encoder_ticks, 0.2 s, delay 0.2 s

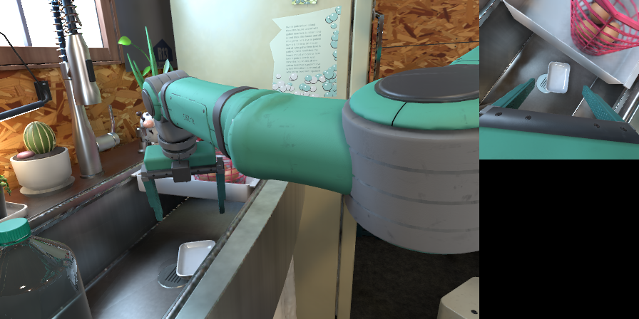R joints -17 78 89 104 92 76 26, 511 -379 913, -13 -32 -94, -93 37 0, 124. Camera 680 205 1222, -43 -85 -32, -88 47 -6
1850,2937,3058,3227,3098,2913,2349,124

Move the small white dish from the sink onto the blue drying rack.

1896,2876,3120,3166,3172,2849,2360,124
